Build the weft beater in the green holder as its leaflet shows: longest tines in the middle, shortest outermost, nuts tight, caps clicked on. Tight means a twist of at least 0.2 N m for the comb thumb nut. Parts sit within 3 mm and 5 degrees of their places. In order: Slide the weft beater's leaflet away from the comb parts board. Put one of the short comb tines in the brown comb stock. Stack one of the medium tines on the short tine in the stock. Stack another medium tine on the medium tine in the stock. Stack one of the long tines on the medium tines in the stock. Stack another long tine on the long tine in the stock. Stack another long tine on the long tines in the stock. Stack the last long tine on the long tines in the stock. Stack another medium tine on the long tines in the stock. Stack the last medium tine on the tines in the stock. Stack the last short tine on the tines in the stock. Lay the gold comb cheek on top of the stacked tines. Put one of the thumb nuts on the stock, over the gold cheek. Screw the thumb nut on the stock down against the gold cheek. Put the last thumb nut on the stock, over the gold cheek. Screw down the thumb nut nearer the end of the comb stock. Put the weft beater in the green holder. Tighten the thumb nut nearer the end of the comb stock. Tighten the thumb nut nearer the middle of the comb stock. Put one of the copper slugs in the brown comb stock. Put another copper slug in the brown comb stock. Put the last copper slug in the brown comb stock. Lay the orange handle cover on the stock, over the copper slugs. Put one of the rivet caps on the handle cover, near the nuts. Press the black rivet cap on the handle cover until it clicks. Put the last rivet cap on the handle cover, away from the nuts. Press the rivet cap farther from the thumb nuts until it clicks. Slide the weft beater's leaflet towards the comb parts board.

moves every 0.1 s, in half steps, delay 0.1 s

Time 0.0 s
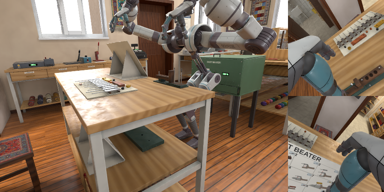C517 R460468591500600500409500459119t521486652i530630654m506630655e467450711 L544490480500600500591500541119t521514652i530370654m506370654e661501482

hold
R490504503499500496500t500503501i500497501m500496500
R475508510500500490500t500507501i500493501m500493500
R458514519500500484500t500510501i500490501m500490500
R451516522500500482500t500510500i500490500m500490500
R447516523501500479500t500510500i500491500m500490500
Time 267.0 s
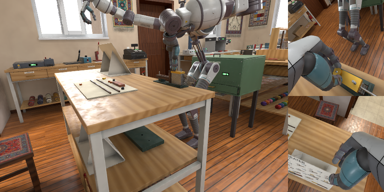C517 R388437653554584503426550456029t521533653i530583654m506583654e468427710 L541530475503600500486501401015t522459653i534422655m509426653e635454477

hold
L501500502500500500500
Lt494481493m500503499
L501498502
hold
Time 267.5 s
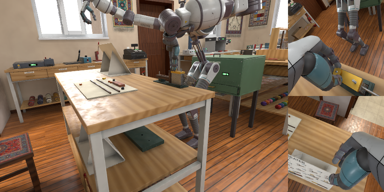C517 R388437653554584503426550456029t521533653i530583654m506583654e468427710 L541530475502600501485501401015t522459653i534422655m509426653e634454477

Lt495484494i499511496
L501498502497490497500t498493498i499505499m500501500
L504498502497474497500t500501500i499500500m500499500
L504496502499466496500i499499500
L504496502500462497500m500499500
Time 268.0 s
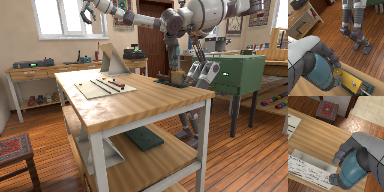C517 R388437653554584503426550456029t521533653i530583654m506583654e468427710 L541530475503600500494500400017t522461653i534421655m509425654e637454477

L503496500500464500500t501500500i500499500m500499500
L504496499500468500500t500501500i500498500m500498500
L503496500500480500500t500505500i500495500m500494500
Lt500506500i500496500m500494500
Lt500504500i500499500
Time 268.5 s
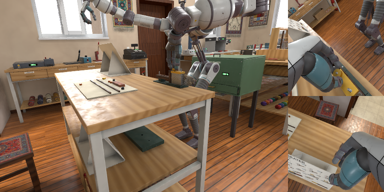C517 R388437653554584503426550456029t521533653i530583654m506583654e468427710 L542529475504600501522500402024t522464653i533418655m509421654e644455478

Lt500501500
Lm500499501
L500486500
L500468500
L488452505500496500500
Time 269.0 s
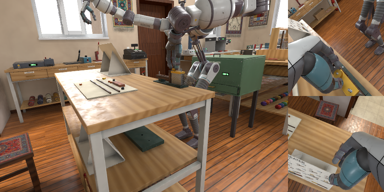C517 R388437653554584503426550456029t521533653i530583654m506583654e468427710 L542528475504600501522500402030t522467653i533417655m509417655e645455478

L476450512500488500500
L452466527500478500500e487484497
L430486537500468500500
L407500548498460501500
L394506557498452501500
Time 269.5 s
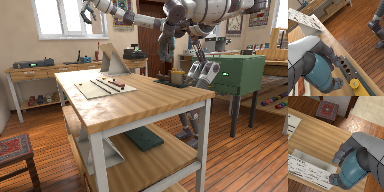C517 R388437653554584503426550456029t521533653i530583654m506583654e468427710 L531519481504600502539500408030t522467653i533417655m509417655e642452478

L388506562498450501500
L388504562500448503500e451490497
L388504562498448504500e446486498
L386506563498448504500e438484500
L386514563498448504500e433486501
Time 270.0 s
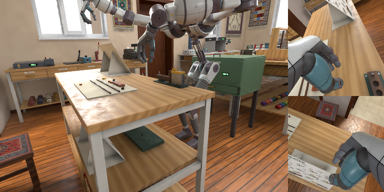C517 R388437653554584503426550456029t521533653i530583654m506583654e468427710 L502520496504600502575498434030t522467653i533417655m509417655e629450477

L384514564498448504500e419478505
L389520563498448504500e414476509
L385516561498448504500e399468516
L388524562497450503500
L390528562497450503500
